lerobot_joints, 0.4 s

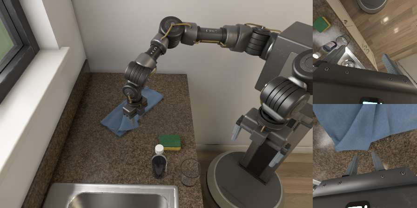R joints 102 46 -125 70 -68 17 20, 578 -490 56, 0 0 -100, -100 -9 0, 40. L joints 143 -11 -140 84 -29 56 -166, 527 -4 308, 0 0 -100, 0 100 0, 110. Torso joints 794. Camera 974 50 850, -49 -50 -72, -72 69 1
{"right_j1.pos": 102.2, "right_j2.pos": 45.6, "right_j3.pos": -124.6, "right_j4.pos": 70.1, "right_j5.pos": -68.3, "right_j6.pos": 16.7, "right_j7.pos": 20.2, "right_grip.pos": 36, "left_j1.pos": 142.6, "left_j2.pos": -11.3, "left_j3.pos": -140.0, "left_j4.pos": 84.4, "left_j5.pos": -29.2, "left_j6.pos": 56.1, "left_j7.pos": -166.2, "left_grip.pos": 100, "t1.pos": 794.3}

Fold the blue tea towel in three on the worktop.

{"right_j1.pos": 100.4, "right_j2.pos": 45.5, "right_j3.pos": -124.5, "right_j4.pos": 69.2, "right_j5.pos": -66.8, "right_j6.pos": 16.2, "right_j7.pos": 19.8, "right_grip.pos": 36, "left_j1.pos": 142.6, "left_j2.pos": -11.4, "left_j3.pos": -140.0, "left_j4.pos": 84.3, "left_j5.pos": -29.2, "left_j6.pos": 56.2, "left_j7.pos": -166.1, "left_grip.pos": 100, "t1.pos": 794.2}
